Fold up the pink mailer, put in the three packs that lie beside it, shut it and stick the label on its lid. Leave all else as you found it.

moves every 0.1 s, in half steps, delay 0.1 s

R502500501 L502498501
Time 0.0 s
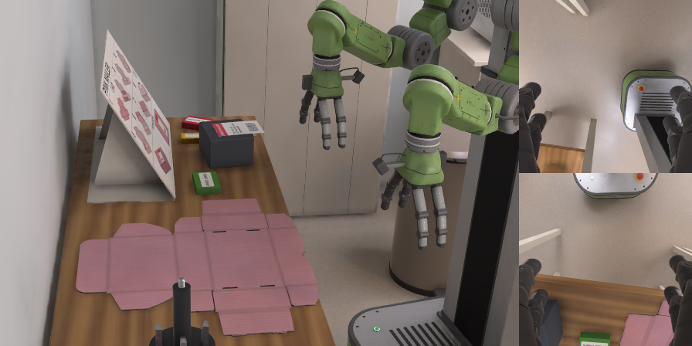C527 R542685677500600500531500405126t518426647i518574647m482574647r482426647e595650725 L576685573500600500469500595126t518574647i518426647m482426647r482574647e624648627

B501503499
R501498503 B503510497
B505519494
B508529491
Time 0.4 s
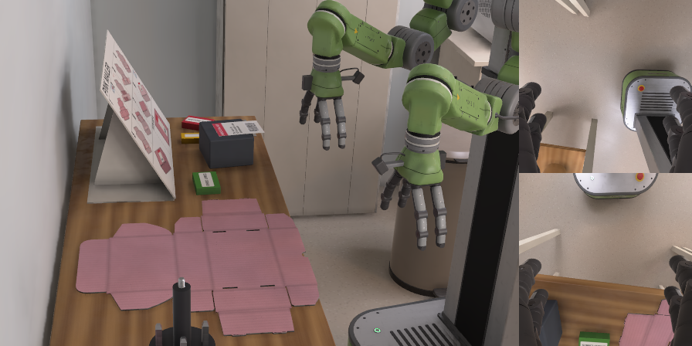C527 R542685676500600500530500405126t518426647i518574647m482574647r482426647e595650723 L575684572500600499470501595126t518574647i518426647m482426647r482574647e624648626

B511538488
B513546486
B515552484
B517557483
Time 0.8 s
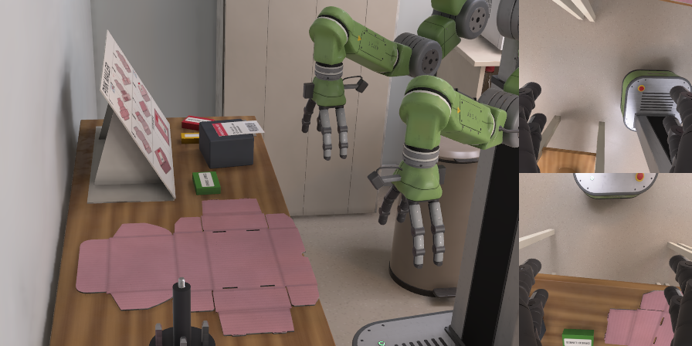C527 R542685661500600500526500404126t518426647i518574647m482574647r482426647e597650709 L571685556500600500474500596126t518574647i518426647m482426647r482574647e622648610

B518560481
B518561481
B518561481
B517560481
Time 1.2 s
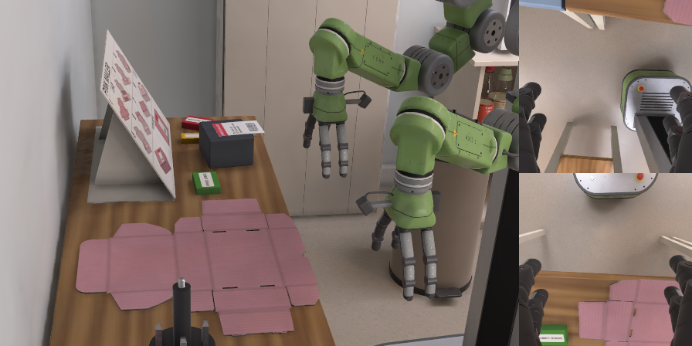C527 R540685639500600500521500402126t518426647i518574647m482574647r482426647e598650684 L564685532500600500479500598126t518574647i518426647m482426647r482574647e618648585

B516557482
B515552484
B514546486
B511539488
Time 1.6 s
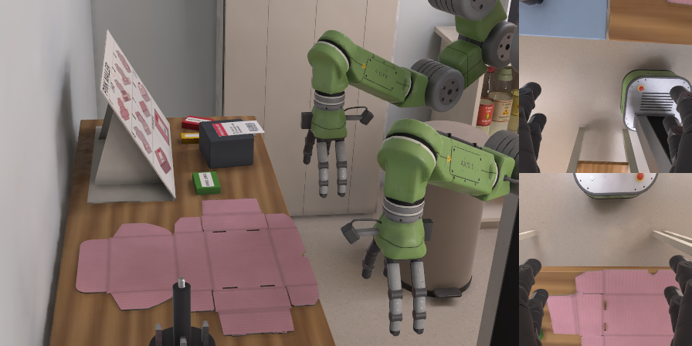C527 R538685619500600500516500401126t518426647i518574647m482574647r482426647e598650661 L556685511500600500484500599126t518574647i518426647m482426647r482574647e613648561

B508530490
B506521493
B503511496
hold
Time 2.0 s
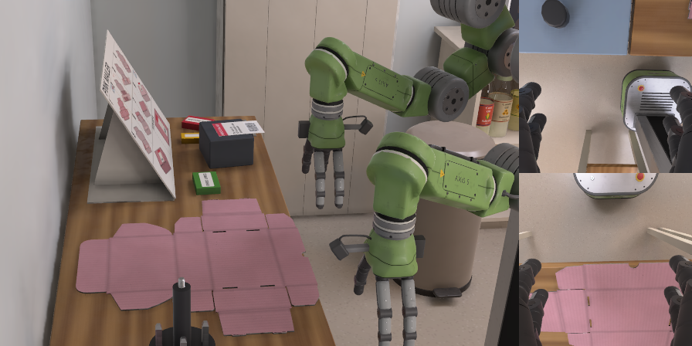C527 R537685609500600500513500401126t518426647i518574647m482574647r482426647e598650648 L552685501500600500487500599126t518574647i518426647m482426647r482574647e609648547

hold
hold
hold
hold
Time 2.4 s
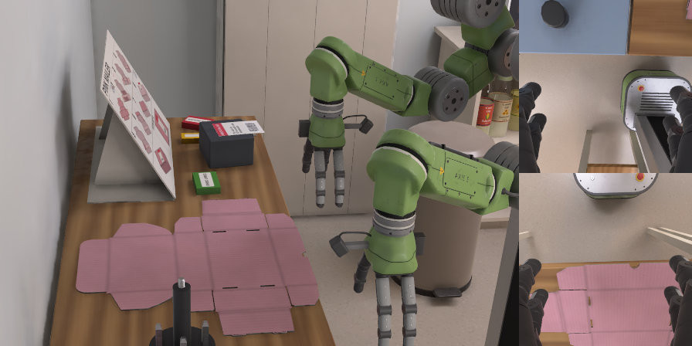C527 R537685610500600500513500401126t518426647i518574647m482574647r482426647e598650647 L552684502500600500487500599126t518574647i518426647m482426647r482574647e609648546

R500498498 L500500498
R502488500e500490500 L502488500e500490500
R503472503e500474500 L503470503e500474500
R503460505e500462500 L503458503e500460500
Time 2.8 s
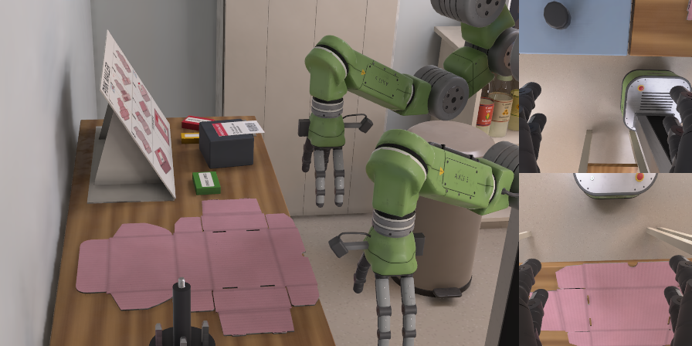C527 R537683609500600500513500401126t518426647i518574647m482574647r482426647e598649647 L552683501500600500487500599126t518574647i518426647m482426647r482574647e609647546

R501458502e500458500 L501456502e500458500
R502466500e500464500 L501464502e500466500
R502480500 L500480500e500480500
hold
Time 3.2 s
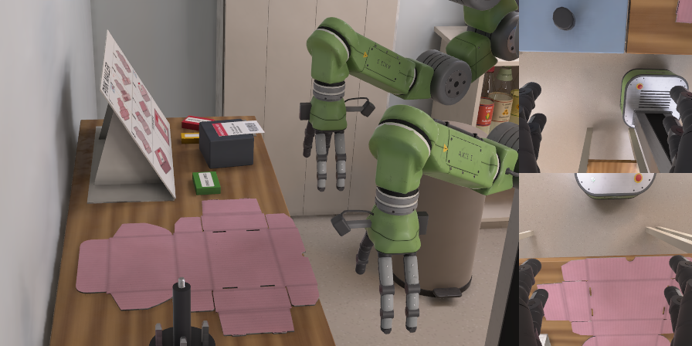C527 R537676610500600500513500401126t518426647i518574647m482574647r482426647e598641647 L552675502500600500487500599126t518574647i518426647m482426647r482574647e609639546

hold
hold
hold
L503498503
hold
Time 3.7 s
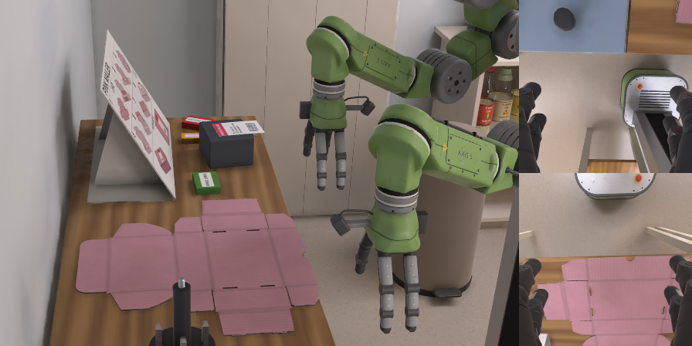C527 R537675610500600500513500401126t518426647i518574647m482574647r482426647e598640647 L552675501500600500487500599126t518574647i518426647m482426647r482574647e609638546

hold
hold
hold
hold
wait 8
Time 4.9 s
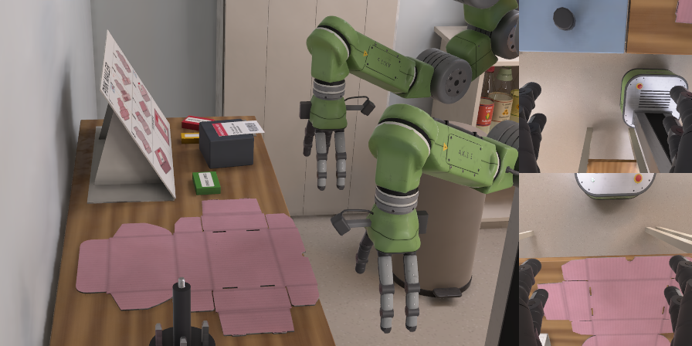C527 R537675610500600500513500401126t518426647i518574647m482574647r482426647e598640647 L552675502500600500487500599126t518574647i518426647m482426647r482574647e609638546

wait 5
R499500504
R496504509503496503500
R490506516509494506500
R486508525512490509500
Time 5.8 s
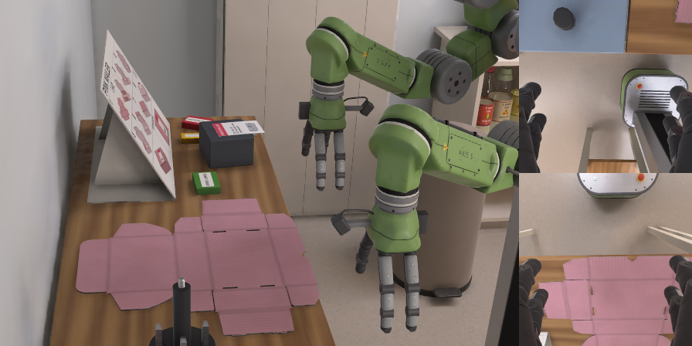C527 R536676611499600502515502401126t518426647i518574647m482574647r482426647e598641647 L552675502500600500487500599126t518574647i518426647m482426647r482574647e609638546

R480512532514488509500
R474514539520484513500
R469512546523480516500
R465512552527478517500
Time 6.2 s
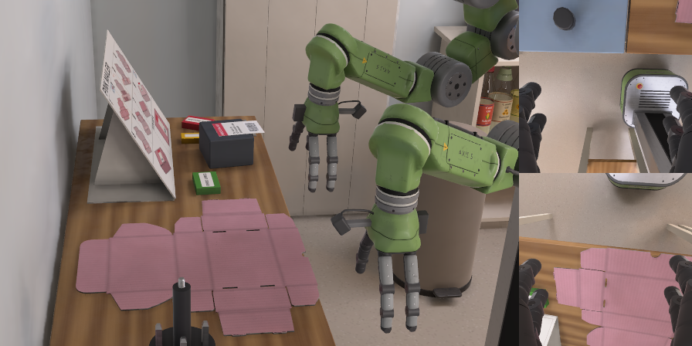C527 R531679618490599514524516404126t518426647i518574647m482574647r482426647e599642648 L552675502500600500487500599126t518574647i518426647m482426647r482574647e609638546

R460510556531474515500
R455506559537470517500
R453500563541468518500
R448492564545466519500
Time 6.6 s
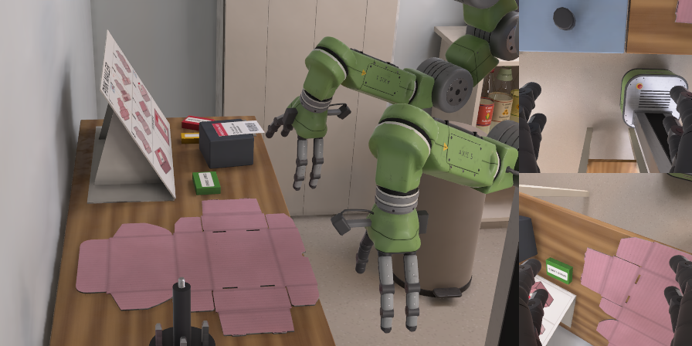C527 R521680631474591533539541418126t518426647i518574647m482574647r482426647e600646648 L552675502500600500487500599126t518574647i518426647m482426647r482574647e609638546

R445484561551462520500
R444476557555458519500e513526507
R443468550560456516500e515530508 Le498500500
R443458542566454515500e514526509
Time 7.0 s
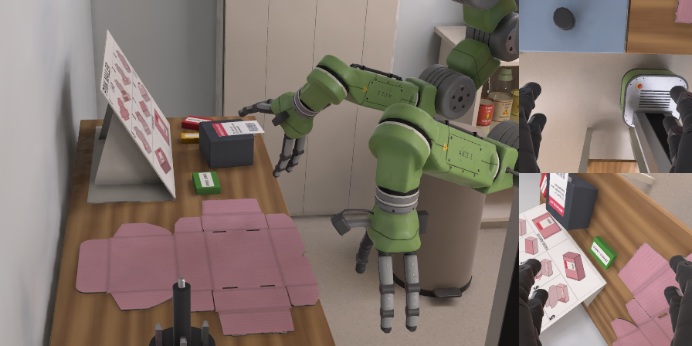C527 R508676644451570553552572453126t518426647i518574647m482574647r482426647e602650650 L552675502500600500487500599126t518574647i518426647m482426647r482574647e609638546

R444450528571454514500e518526510 Le500498500
R447446514573452513500e518526510
R449438498577452512500e520524513 Le500500500
R453432481581454513500e518520510
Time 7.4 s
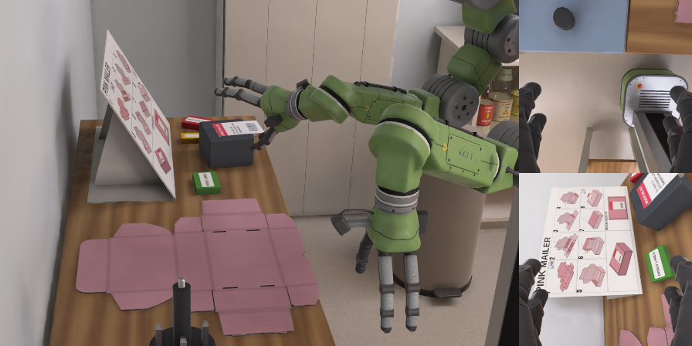C527 R495665649427535559551585513126t518426647i518574647m482574647r482426647e605655652 L552675502500600500487500599126t518574647i518426647m482426647r482574647e609638546

R456424461580454517500e514518509 Le500498500
R460424443580454519500e513514507
R466426426580456519500e509510506
R474438410582456517500e507508504
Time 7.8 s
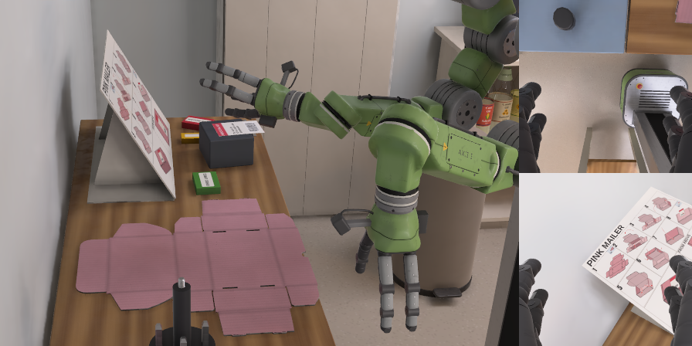C527 R485648639409495540528563572126t518426647i518574647m482574647r482426647e608659653 L552675502500600500487500599126t518574647i518426647m482426647r482574647e609638546

R483454395583456515500e505508503
R493476388585454514500e507510504 Le500498500
R503502382586454510500e507508504
R511528381587456506500e505506503
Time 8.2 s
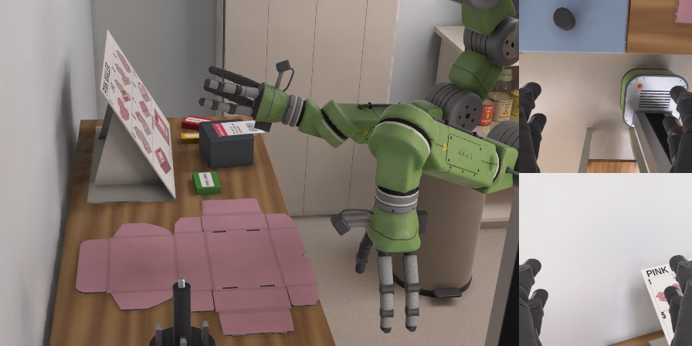C527 R481639616404473499496509600126t518426647i518574647m482574647r482426647e609661654 L552675502500600500487500599126t518574647i518426647m482426647r482574647e609638546

R520552388585456503500
R524568397587456504500
R525574411585458503500
R523566427585462505500
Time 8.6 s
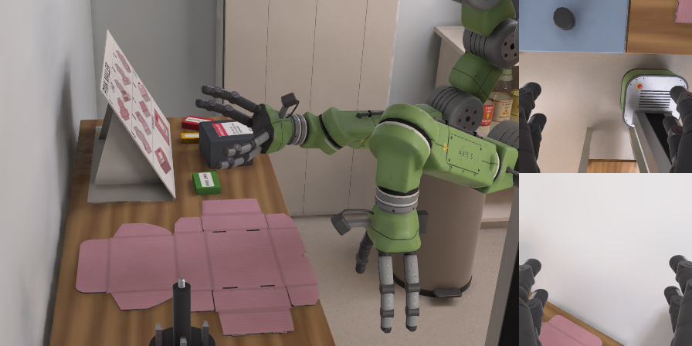C527 R485652591412485456469449580126t518426647i518574647m482574647r482426647e609662654 L552675502500600500487500599126t518574647i518426647m482426647r482574647e609638546

R521554443584464511500
R515544460581464515500
R512540476578464516500
R510540492574466517500
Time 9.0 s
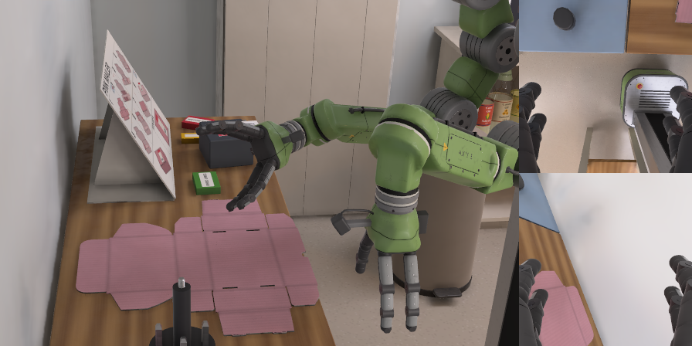C527 R489664579426513434461412526126t518426647i518574647m482574647r482426647e606664652 L552675502500600500487500599126t518574647i518426647m482426647r482574647e609638546

R509542506573468515500e472504489 Le500498500
R508544518573468515500e469504491
R507542530569470512500e471500491
R507542543566472509500e473498492
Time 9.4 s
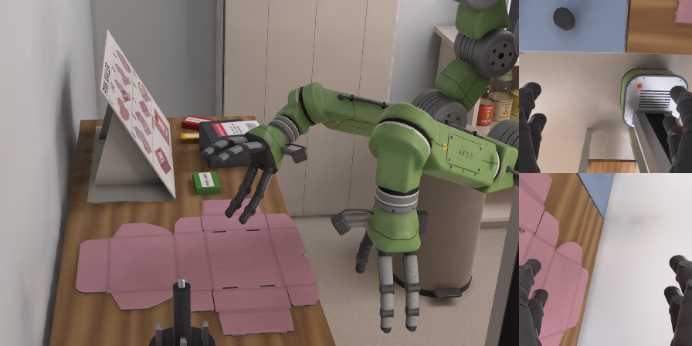C527 R491674581439542432473409468126t518426647i518574647m482574647r482426647e600664650 L552675502500600500487500599126t518574647i518426647m482426647r482574647e609638546

R505536550562474508500e473502494 Le498500500
R503532556560474506500e473500494
R504526561556476505500e475496494
R504522563553478502500e477496495
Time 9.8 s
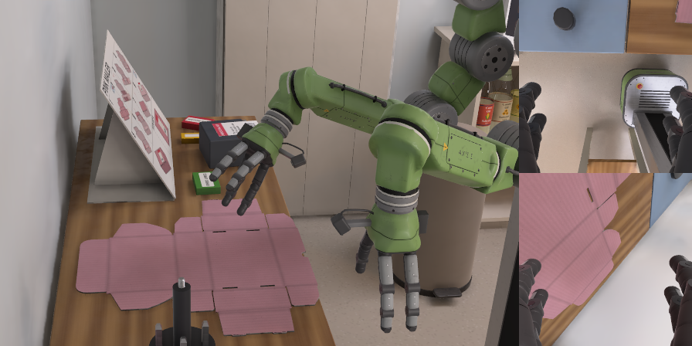C527 R491683592448566446489432428126t518426647i518574647m482574647r482426647e595664649 L552675502500600500487500599126t518574647i518426647m482426647r482574647e609638546

R504516564549480501500e477500495 Le498500500
R504510564545482500500e480498497
R504508561541484499500e480496497
R503504556535486498500e484496498
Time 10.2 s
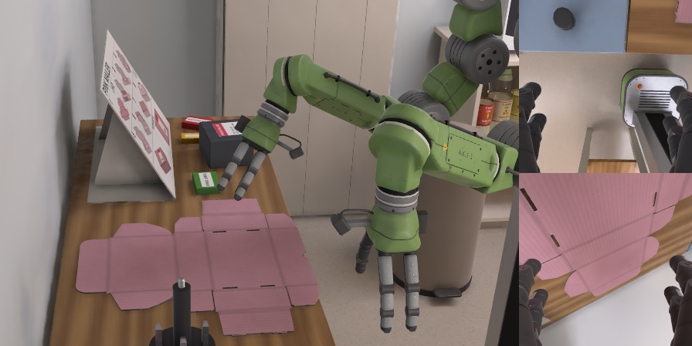C527 R492687607454581465502461408126t518426647i518574647m482574647r482426647e591664648 L552675502500600500487500599126t518574647i518426647m482426647r482574647e609638546

R502502552531488497500e482500498 Le500498500
R504500546527490498500e486498497
R504498538523492497500e490496498
R505498532519494498500e490498498
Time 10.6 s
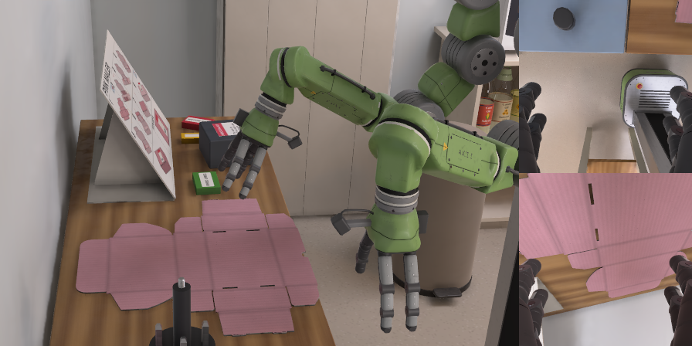C527 R493688618457588480510482402126t518426647i518574647m482574647r482426647e588664648 L552675502500600500487500599126t518574647i518426647m482426647r482574647e609638546

R503498523513496497500e492500498
R502498517509496498500e494498499
Re498498500
R501498504502500500500
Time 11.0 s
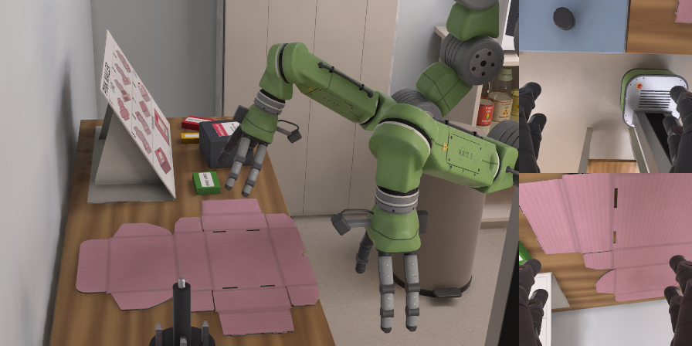C527 R493687622459590486513491401126t518426647i518574647m482574647r482426647e587663648 L552675502500600500487500599126t518574647i518426647m482426647r482574647e609638546

hold
R502498500
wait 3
R503498503
hold
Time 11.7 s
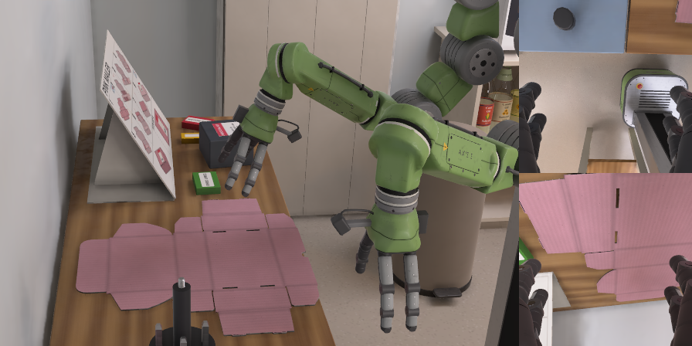C527 R493687622459590487513491401126t518426647i518574647m482574647r482426647e587663648 L552675502500600500487500599126t518574647i518426647m482426647r482574647e609638546

hold
R502498500
hold
Rt500502500i500499500m500499500r500501500 Lt500498500i500502500m500502500r500498500
R498502501t500507500i500493500m500493500r500507500 L488504507500510500500t500493500i500507500m500507500r500493500
R491508502t500512500i500488500m500488500r500512500 L467512517502522499500t500488500i500512500m500512500r500488500
R483516502t500511500i500489500m500489500r500511500e494498499 L442524530502536499500t500489500i500511500m500511500r500489500e462520487
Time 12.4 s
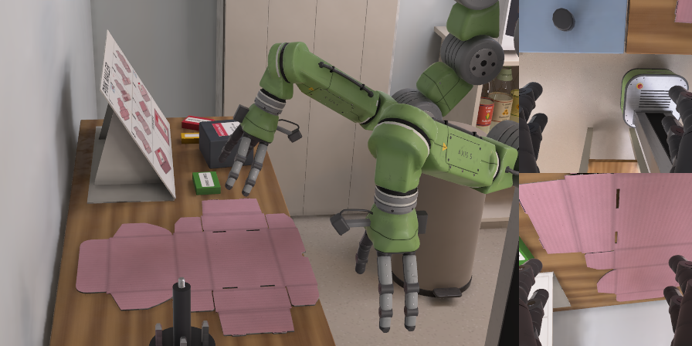C527 R493687623459590487513491401126t518429647i518572647m482572647r482428647e587663648 L551675502500600500489500599126t518571647i518429647m482429647r482571647e609638546

R477520503t500509500i500489500m500489500r500511500 L421532539502550499500t500491500i500511500m500511500r500489500
R472526504t500506500i500496500m500496500r500504500e490496500 L413538548505562497500t500494500i500504500m500504500r500496500e443516489
R466530504t500505500i500496500m500496500r500504500 L412544553505568497500t500495500i500504500m500504500r500496500e442502495
R462532504t500500501e486500499 L417550559504570499500t500502500i500503500m500503500r500497500e445504499
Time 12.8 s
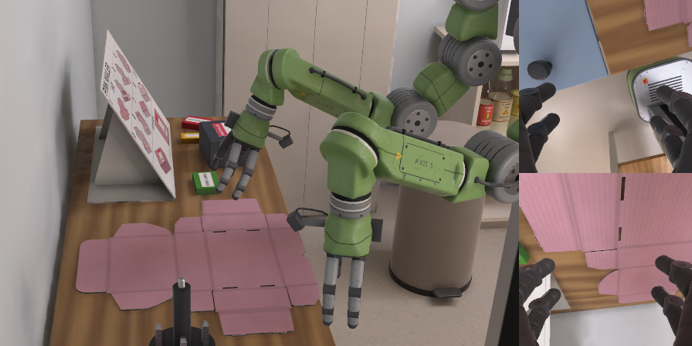C527 R488692623459590487513491401101t518442647i518558647m482558647r482442647e584662648 L535682510503600502524497597101t518559647i518442647m482442647r482558647e599641543

R460536505t500503502i500485501m500485501r500515501 L420554561506574499500t500496502i500517501m500517501r500483501
R460534505t500499500i500498500m500498500r500502500 L424556562506576499500t500501500i500502500m500502500r500498500
R460534505t500503499i500496500m500496500r500504500 L425560565506576499500t500496500i500504500m500504500r500496500
R464532504t500501498i500505499m500505499r500495499 L425558565506576499500t500499499i500494499m500494499r500506499
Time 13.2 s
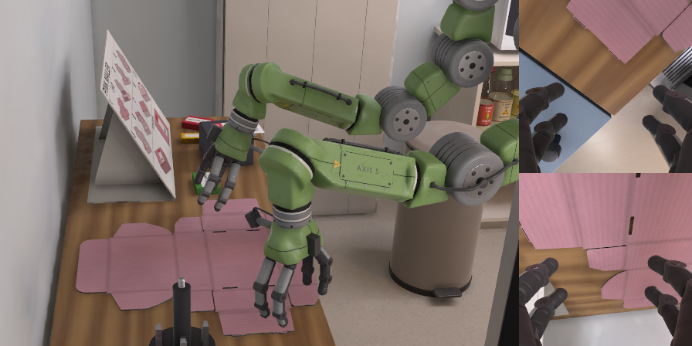C527 R479699624459590487513491401090t518444648i518550648m482550648r482450648e578662647 L518694522508600503571492570089t518556648i518451648m482451648r482549648e585643544

R470526503 L428556561504574499500t500499499r500504499
R479520503 L441546552504562499500
R485514503 L456536541504546501500
R491520502 L476532523501528502500i500499500m500499500
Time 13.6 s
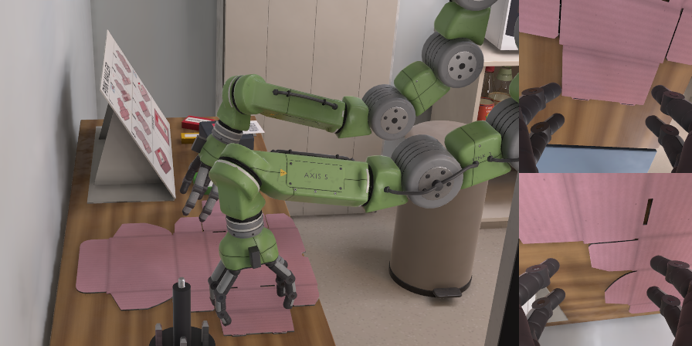C527 R472706624459590487513491401093t518445646i518554647m482554647r482446647e573661647 L503706535512599502596487525093t518555647i518446647m482446647r482554647e571645547

R498528500 L494534507
R504526501 L502528500
R506516501 L504518499
R512508501 L512508501
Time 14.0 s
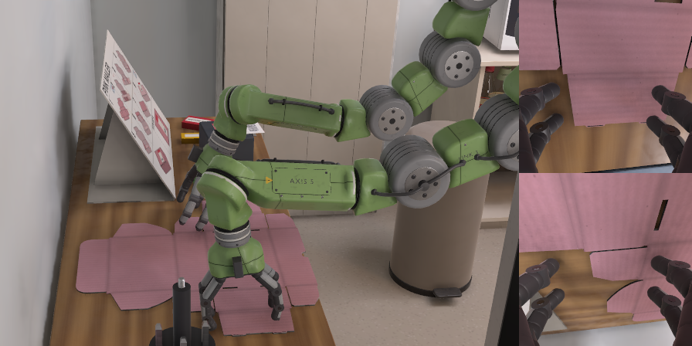C527 R471711625459590487513491401093t518445646i518555647m482555647r482445647e572661647 L499712538512599501598488513094t518555647i518445647m482445647r482555646e568647548

R522508503 L524508503500500498500i500499500m500499500
R530508503 L532506503
R536508504t501499501 L536506504
R536506504 L536506504i500503501m500503501
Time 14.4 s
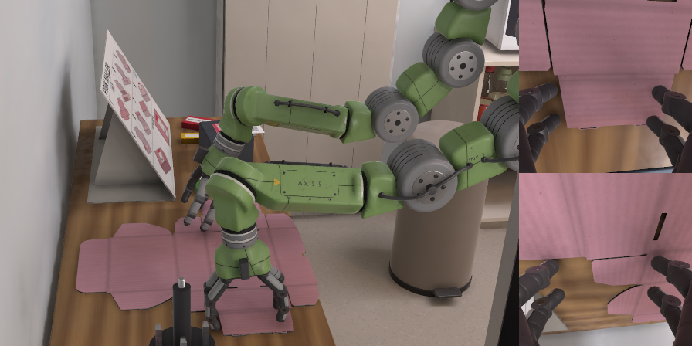C527 R474711625458590487513492401094t517445646i518555647m482555647r482445647e575663647 L502713538511599501599489513096t518555647i518443646m482442646r482555646e572649548

R534506504t502500501 L534506504m500504501
R522502503 L522500503i500504501
R506494501t502501500 L508492502i500505501m500505501
R496478499 L498476500m500504500
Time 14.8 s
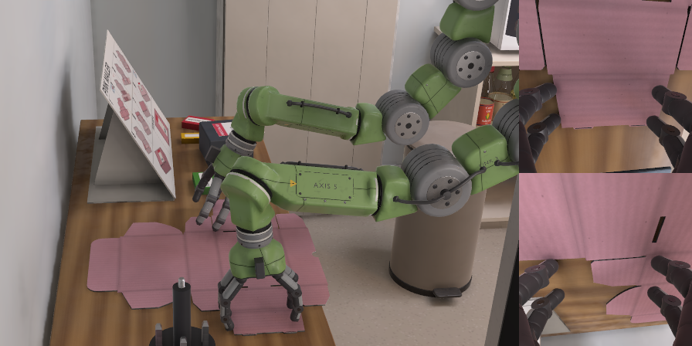C527 R479711626459590487514492401095t518444647i518555647m482555647r482445647e580664648 L508713539511599501599489513096t518555647i518443646m482443647r482555646e577651549

R497458497 L492456498502498499500i500502500m500501500
R523464489499500506500t499500500 L479454501515476508500i500499500m500499500
R557484476499500512500e524504502 L460462505531448517500e492490473
R582500466502500517500 L449468507543432520500
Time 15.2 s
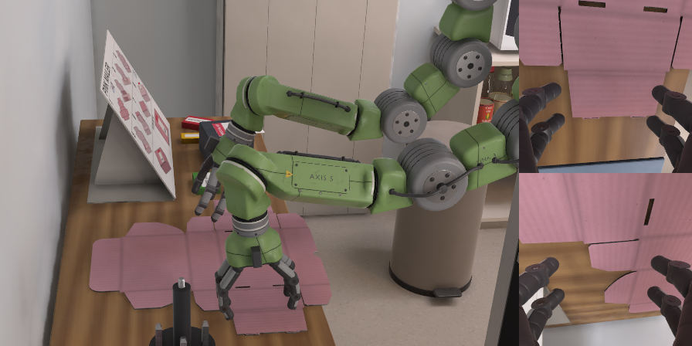C527 R480705625458590487513491401094t519445647i518555647m482555647r482445647e581664648 L505706539509599507598490519093t518555647i518446647m482447647r482555646e576647548

R595504461501500521500 L445468506549428518500
R602506458501500523500 L445472506556430515500
R600506458501502523500 L447474506561432510500
R598508459501502521500 L449476507564436507500
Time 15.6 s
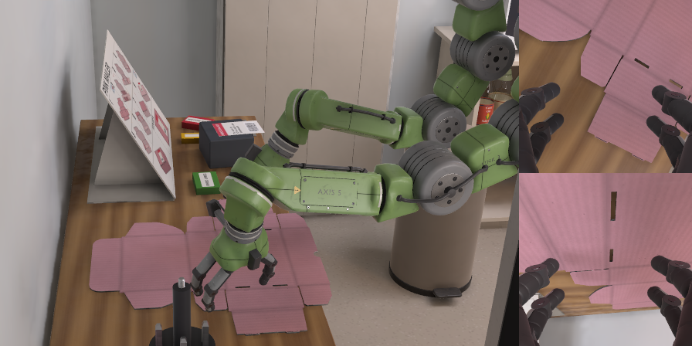C527 R499705617446583488514495401094t518445647i518555647m482555647r482445647e604668652 L493699542486591539578486561094t518555647i518445647m482446647r482555646e575646541

R598508459501500521500 L449476509567438505500
R597506461501500521500 L447476508570442500500
R593506462501500521500 L444474510573446496500
R576506466500500516500 L446476510569454494500
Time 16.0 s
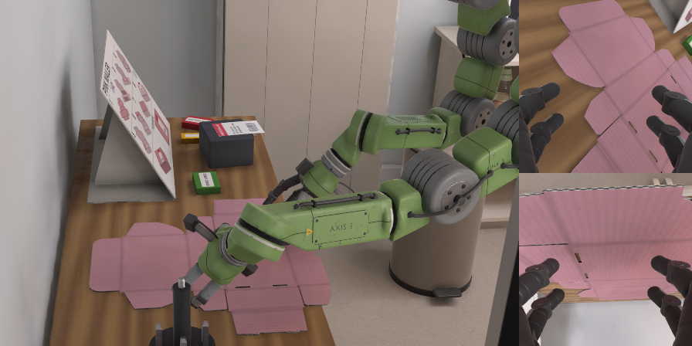C527 R519706608433574490513498401094t518445647i518555647m482555647r482445647e620667664 L481694544460564566546452575094t518555647i518445647m482446647r482555646e576647535

R557506474499500512500 L451480509563462494500
R534508487 L468486505542476495500
R513514497 L489494502519490498500
R504516501 L500496502
